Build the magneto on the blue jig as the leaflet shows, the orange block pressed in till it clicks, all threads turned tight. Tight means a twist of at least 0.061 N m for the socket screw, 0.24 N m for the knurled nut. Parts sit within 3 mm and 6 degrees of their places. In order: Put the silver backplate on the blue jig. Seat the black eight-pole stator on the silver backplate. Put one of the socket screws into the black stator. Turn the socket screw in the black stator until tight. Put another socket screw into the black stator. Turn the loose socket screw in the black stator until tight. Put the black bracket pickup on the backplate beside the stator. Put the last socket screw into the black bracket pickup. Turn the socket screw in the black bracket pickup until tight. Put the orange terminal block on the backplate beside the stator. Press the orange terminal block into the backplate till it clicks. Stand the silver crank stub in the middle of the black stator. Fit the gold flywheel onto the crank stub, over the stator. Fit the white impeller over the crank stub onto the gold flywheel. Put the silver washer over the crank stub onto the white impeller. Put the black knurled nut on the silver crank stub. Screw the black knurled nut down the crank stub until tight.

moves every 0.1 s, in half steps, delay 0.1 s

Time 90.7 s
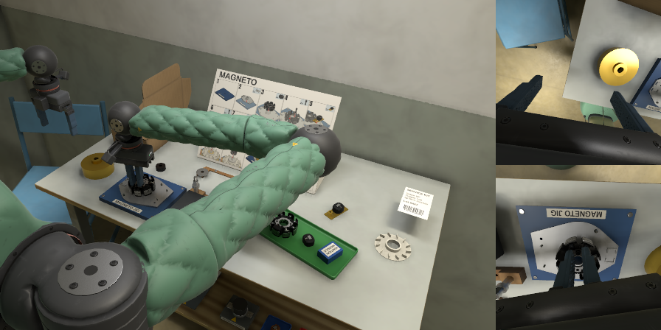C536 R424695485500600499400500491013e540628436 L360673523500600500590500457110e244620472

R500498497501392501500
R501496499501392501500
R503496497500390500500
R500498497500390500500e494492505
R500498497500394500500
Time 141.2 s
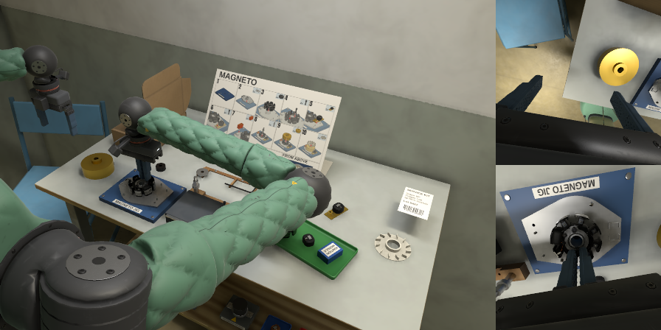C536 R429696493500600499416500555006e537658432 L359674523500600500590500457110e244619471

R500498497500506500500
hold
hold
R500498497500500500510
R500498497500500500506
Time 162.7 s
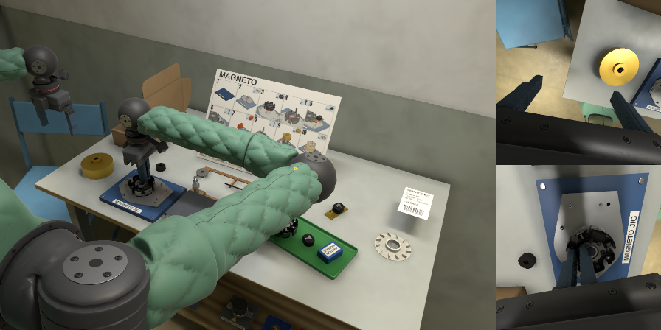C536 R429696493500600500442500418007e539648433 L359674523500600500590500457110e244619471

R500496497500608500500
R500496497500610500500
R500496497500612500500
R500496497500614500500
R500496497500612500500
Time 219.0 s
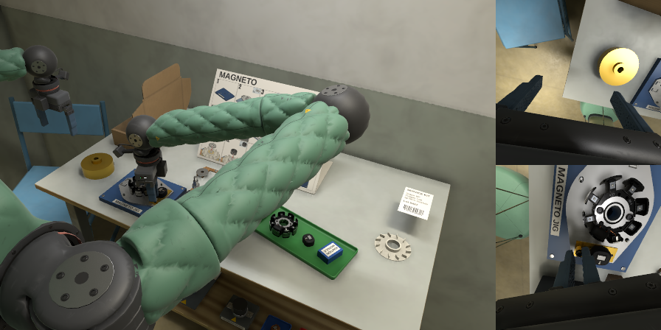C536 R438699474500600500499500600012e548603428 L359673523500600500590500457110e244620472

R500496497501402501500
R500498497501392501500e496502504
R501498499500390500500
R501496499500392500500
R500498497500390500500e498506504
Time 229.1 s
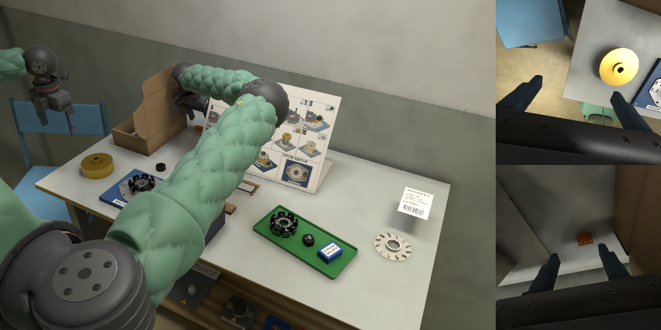C536 R462697579516594530411500546062e511612453 L359673523500600500590500457110e244620471

R501532507500496500500
R501536507501496501500
R503528503
R500516497
hold
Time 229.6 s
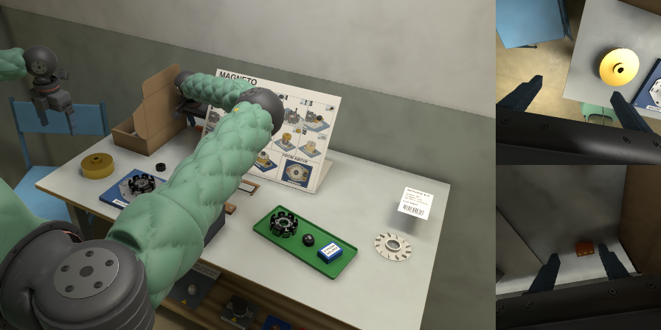C536 R462705581515594531410500544062e510618454 L360674523500600500590500457110e244620471

R499500496
hold
hold
R501496499500500500460
R501496499500500500460
R500496497500500500460
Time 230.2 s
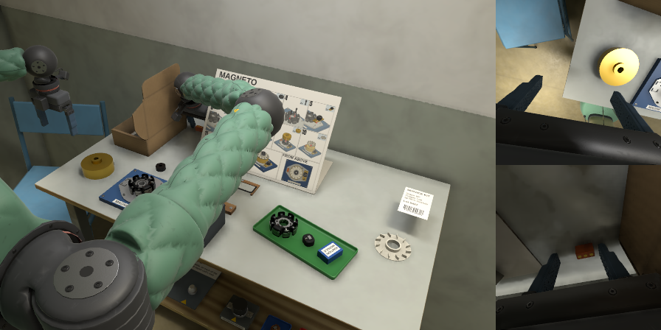C536 R462705581515594531410500544061e509618454 L359674523500600500590500457110e244620471

R502496496500500500460
R502496496500500500461
hold
R500494497
R500488497
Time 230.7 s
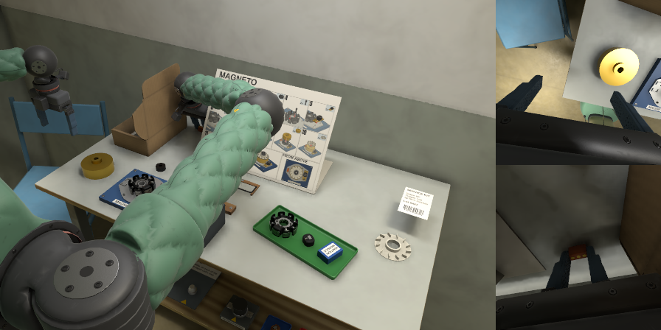C536 R462705581515594530410500544027e510618454 L359674523500600500590500457110e244620471

R499478496
R498464489
R495452480
R493452471
R490460468e501482499
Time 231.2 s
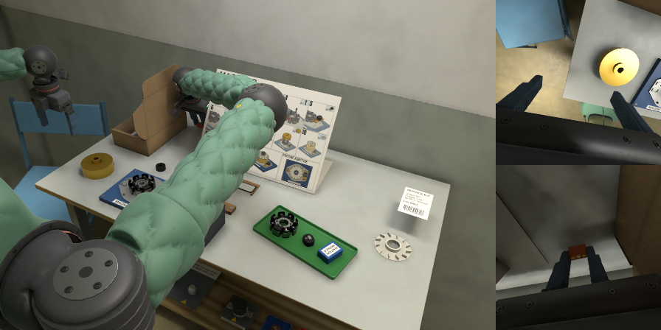C536 R461697578515594531410500544027e513612453 L359674523500600500590500457110e244620471

R490470474e494486503
R494482481
R499492490
R502494496
hold
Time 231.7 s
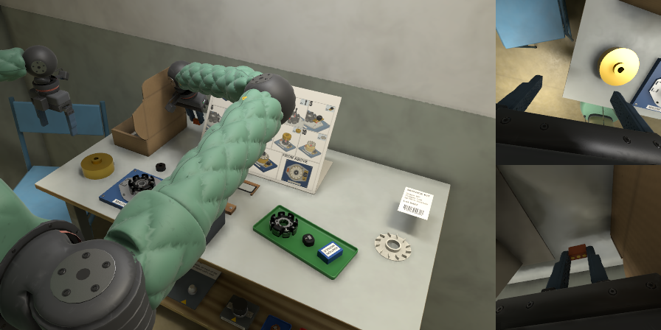C536 R459693574515594530410500544027e515608451 L359674523500600500590500457110e244619471

hold
R494492484
R486490467
R474486445
R462484423
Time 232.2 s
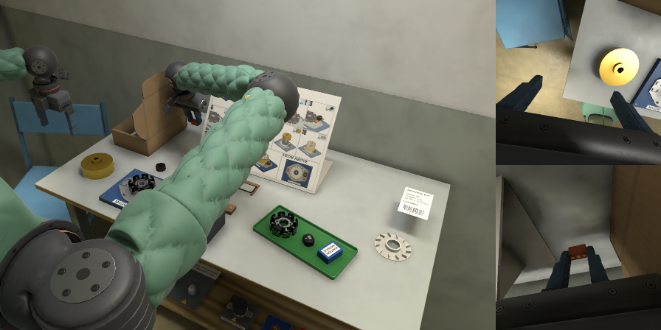C536 R456691568515594531410500544027e518605449 L359674523500600500590500457110e244619471

R452482406
R452484400500500500500
R448488396e510480491
R447490394e506476492
R444490394497494500500
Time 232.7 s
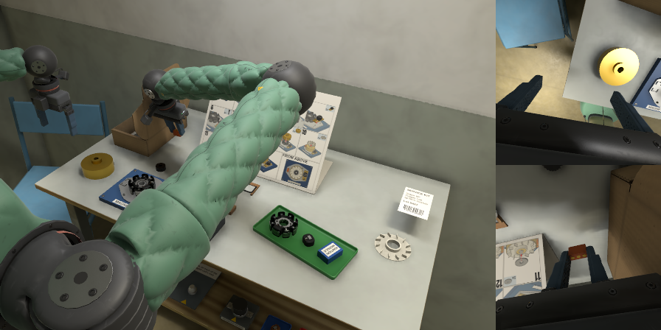C536 R441688539515594532410500543027e525596444 L359673523500600500590500457110e244619471

R444490397497484500500
R441490400500456500500
R439490404500428500500e525496483
R440490414499408501500e531504480
R444492424499396501500e532516482
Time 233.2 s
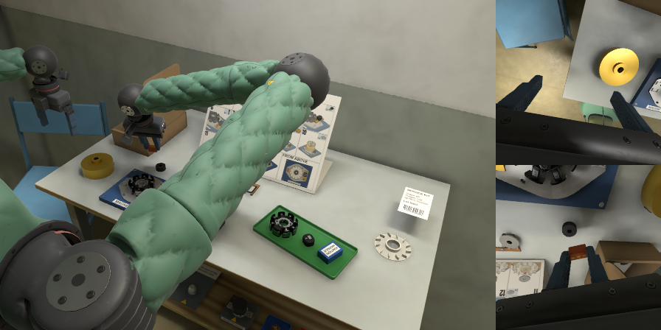C536 R425686515496594534401500487027e531592439 L360673523500600500590500457110e244619472

R446494430499394501500e528524486
R450496434499398501500e522528491
R454500441499410501500e514534498
R461506449500422503500e510538502
R472520461501442501500
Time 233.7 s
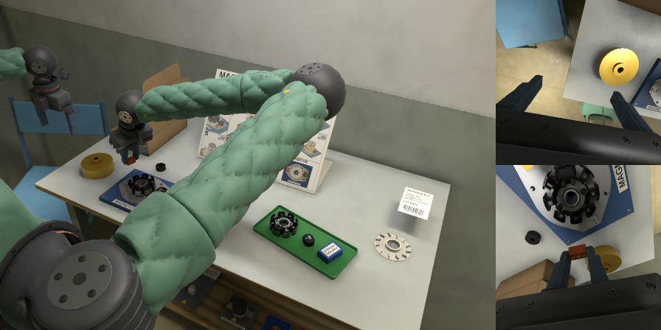C536 R414687499472594520442500419027e537596436 L359674523500600500590500457110e244619471

R481530471500460500500
R492536483500480500500
R498536491
R500530497
R501520499500500500500
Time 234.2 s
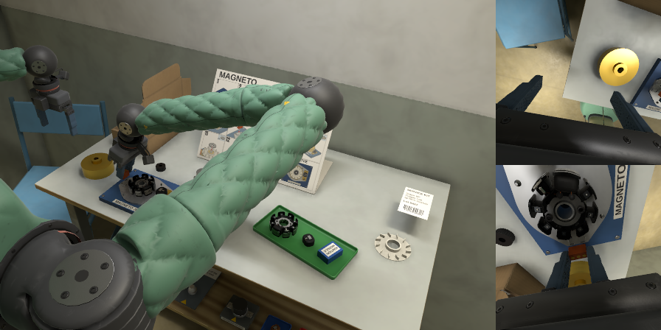C536 R412697497470594516453500412027e537604437 L360674523500600500590500457110e244619472

hold
hold
R500496497
R500498497
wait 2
R501500499500500494500
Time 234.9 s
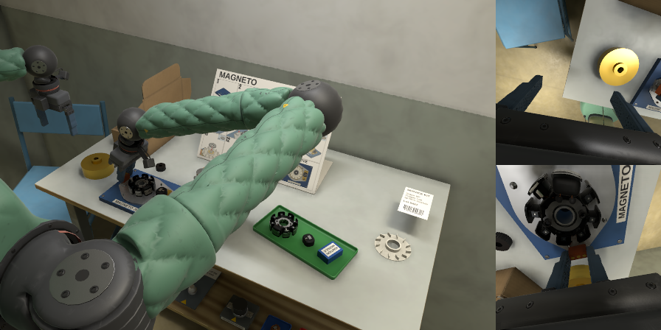C536 R412698497470594516453500412027e537605437 L359674523500600500590500457110e244619472

R501502499499500487500
R501504499499498482500
R500504497499498482500e458474525
R500502497501500486500
R500500497500500492500
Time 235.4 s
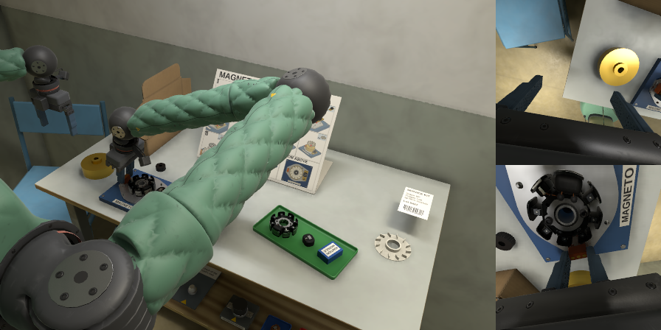C536 R412699497483597515454506411027e530598442 L359674523500600500590500457110e244619472

R500498497
R499498496
R496498496501500501500
R496498496501500504500
R499500496501500510500
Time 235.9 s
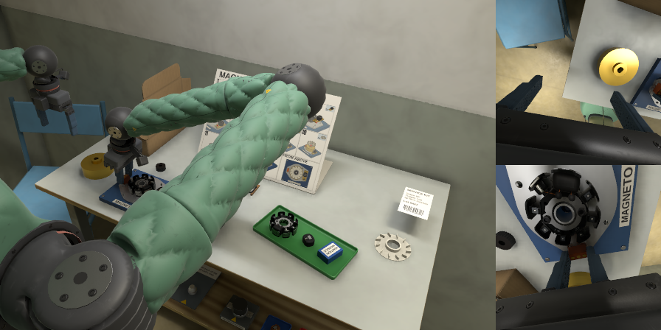C536 R411699497483597516454506411027e529598442 L360673523500600500590500457110e244619472

R500500497501500516500
R500500497501500518500
R500498497501500518500
R501500499
R501500499500500506500
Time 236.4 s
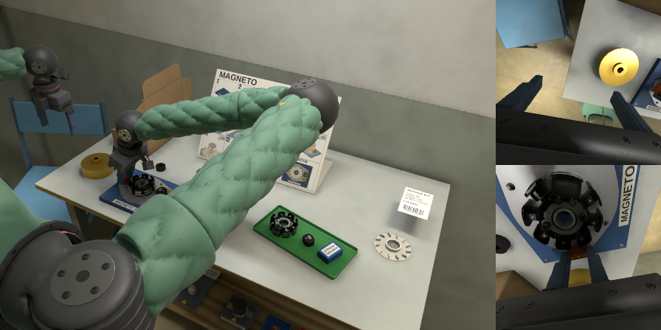C536 R412700497470594516454500411027e536605438 L360673523500600500590500457110e244619471

hold
hold
hold
R501500499500500500510
R501500499500500500509
hold
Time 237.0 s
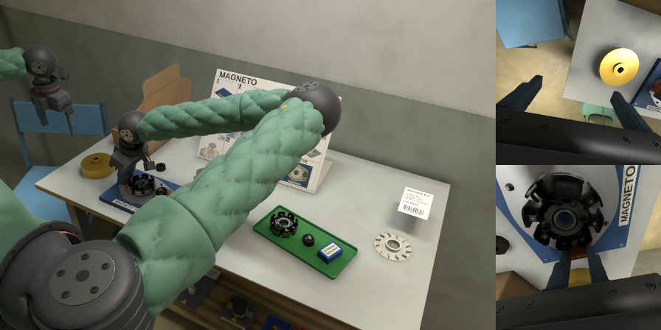C536 R412700497470594515454500411036e537606438 L359674523500600500590500457110e244619472

R500498497
hold
R502492496498500491500
R503490497491500481500
R501486499483500470500
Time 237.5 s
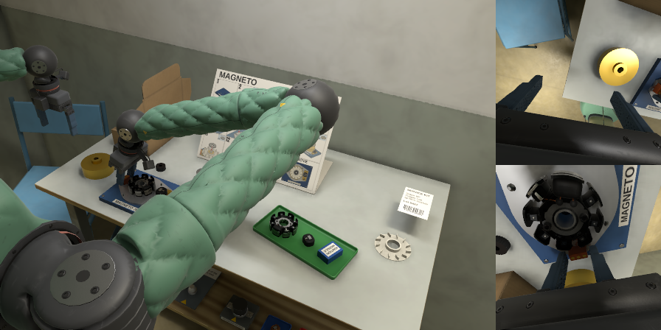C536 R412699497476596513454500411036e533603440 L360673523500600500590500457110e244619471

R500484497479500462500
R502484496483500467500
R503486497490500477500
R504492496495500488500
hold
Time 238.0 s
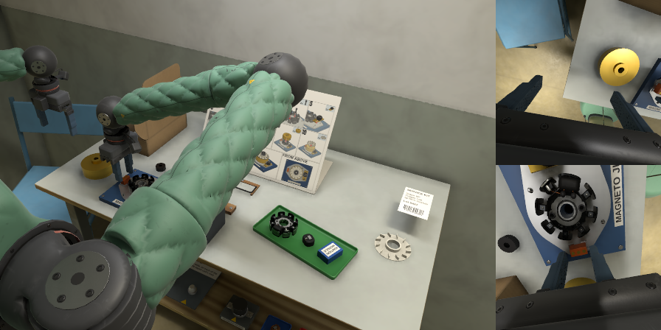C536 R412697497500600500453500411036e519594447 L359674523500600500590500457110e245619472

hold
hold
R499498499
hold
hold
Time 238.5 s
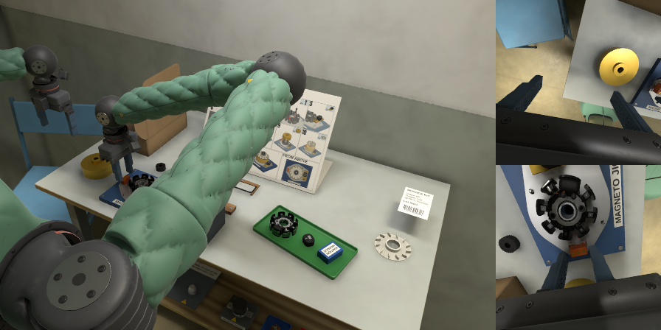C536 R412697497500600500454500411036e519594447 L359674523500600500590500457110e244619472

R499498499
hold
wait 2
R501496499500500500464
hold
hold
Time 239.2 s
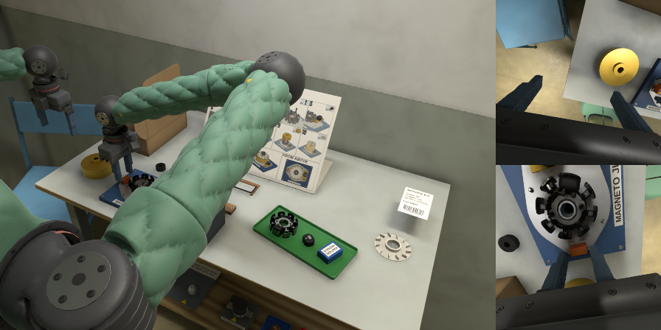C536 R412697497500600500454500411017e518594447 L359674523500600500590500457110e244619472

hold
hold
hold
R502500496
R502508496
R500512497
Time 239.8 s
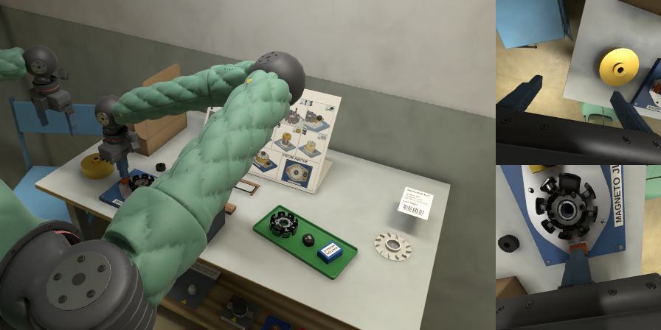C536 R412698497500600500454500411000e518595447 L359673523500600500590500457110e244619472

R500514497
R501518499e491516508
R501524499
R501530499
R501536499
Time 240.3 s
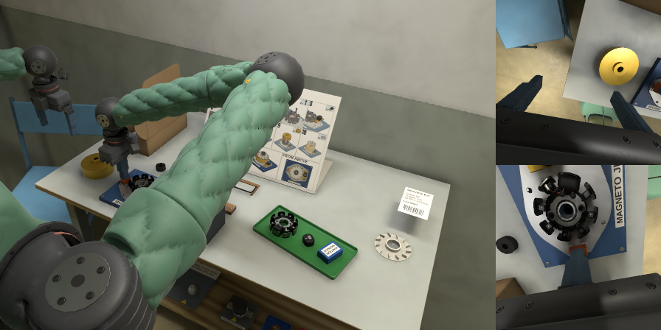C536 R412699496500600500454500411000e518595448 L359673523500600500590500457110e245619472

R500538500
hold
hold
R501524499501500501534
R501506499
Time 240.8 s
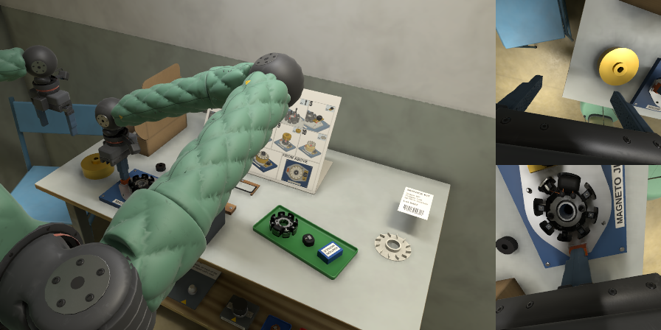C536 R412699497500600500454500411000e518595448 L359674523500600500590500457110e245619472

R503472497
R510436496
R537420487
R570428479e556462457
R599454477500500500500e573476447
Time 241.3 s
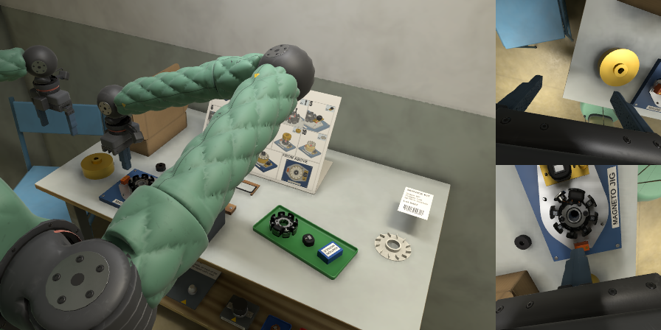C536 R423684495500600501454500411021e527587441 L359673523500600500590500457110e244619472

R610474478e576494444
R617490477e583506437
R617496477e579510435
R614498477e575510434
R601496477e563510439
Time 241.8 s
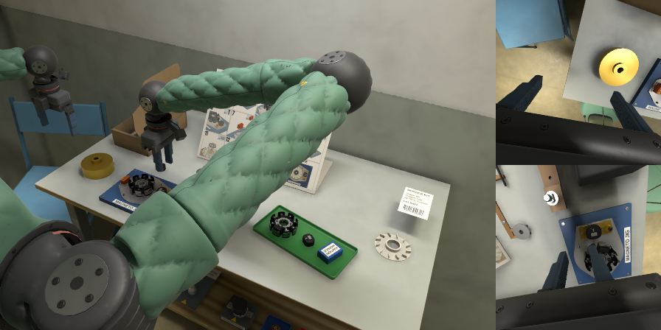C536 R453682489500600500454500411034e549585422 L360673523500600500590500457110e244619471

R584498480e547508451
R567498484
R543498491
R526498493
R512498495
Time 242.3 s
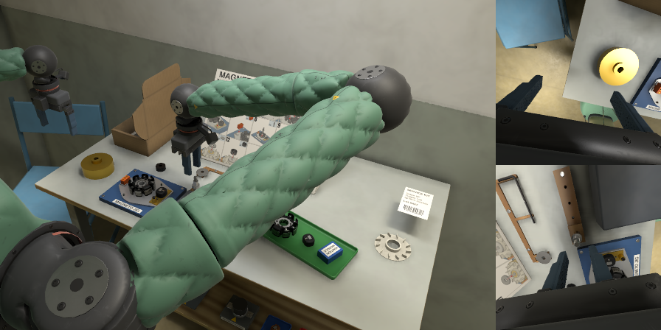C536 R466682486500600500454500411034e559586411 L359673523500600500590500457110e244619471

hold
hold
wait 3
R503498497
hold
hold
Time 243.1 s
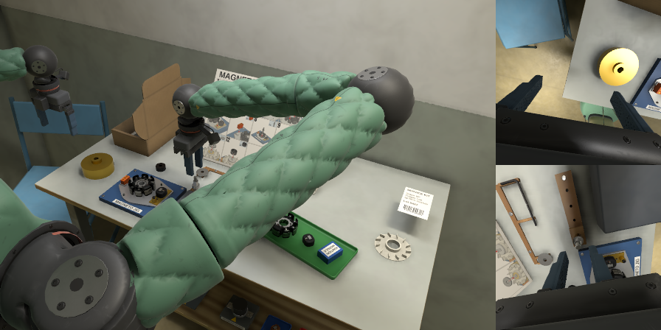C536 R467682486500600500454500411034e559586410 L360673523500600500590500457110e244619471

R500498497
hold
R500500497
R501514499
R501530499
R501544499
R501548499e492530521
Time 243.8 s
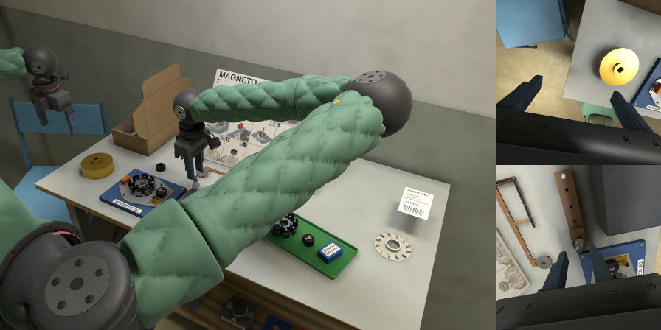C536 R467690487500600500454500411034e559589412 L359673523500600500590500457110e244619471

R500540497e492524518
R500522497
R500508497
hold
hold
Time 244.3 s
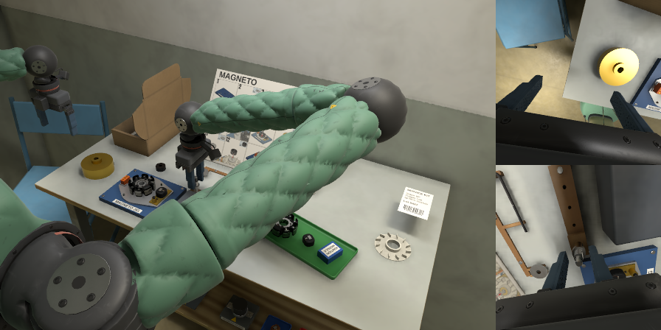C536 R467695487500600500454500411034e559592413 L359673523500600500590500457110e244619471

hold
R500498497500500500466
hold
hold
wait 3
R501492499
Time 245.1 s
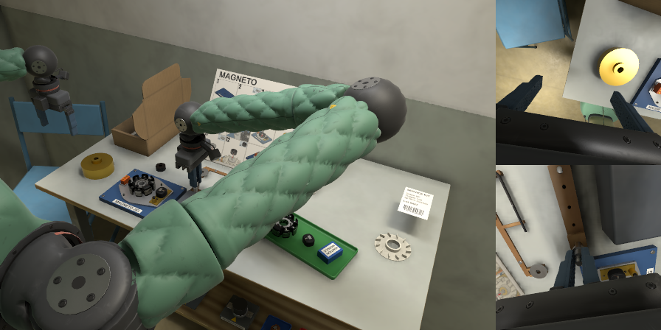C536 R467695486500600500454500411012e559592413 L359674523500600500590500457110e244619471

R501484499
R500470497
R500452497
R500442497
R500440497
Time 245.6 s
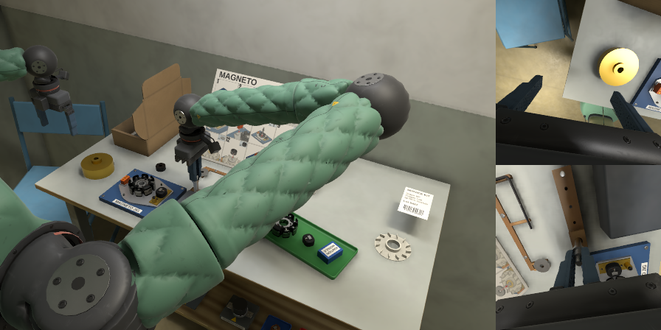C536 R467686487500600500454500411012e559588411 L359673523500600500590500457110e244619471

R502450496e496482498
R501466499e496486501
R501482499e494496505
hold
hold
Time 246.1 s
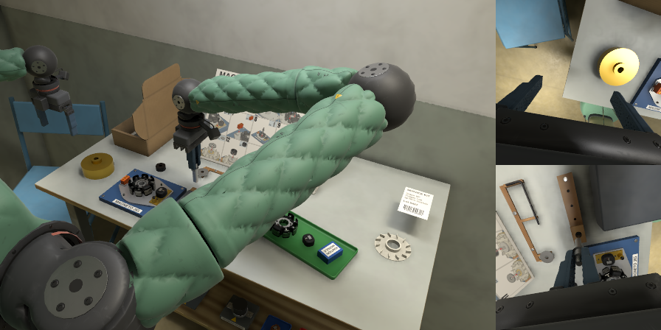C536 R467679487500600500454500411012e559584409 L360674523500600500590500457110e244619471

R500496497
hold
R493494498
R480494499
R453492499
R421488502
R398484507e433492572
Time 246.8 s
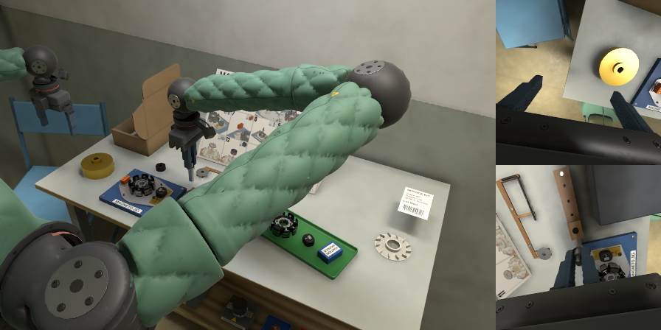C536 R457677487500600500454500411012e554583416 L360673523500600500590500457110e244619471

R385484508e422490577
R389488504e422494572
R405498503
R426510502
R450524499
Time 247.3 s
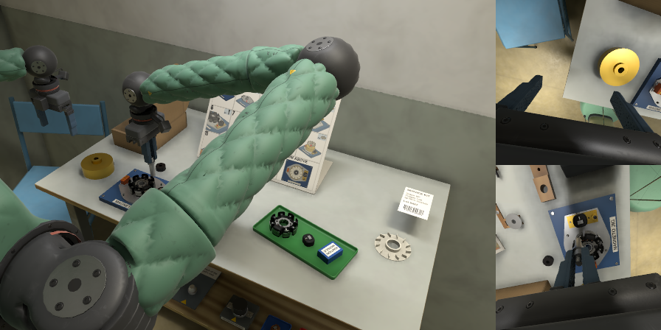C536 R432676489500600500454500411012e535581432 L359674523500600500590500457110e244619472

R475526499
R490522498
R499512499
hold
hold
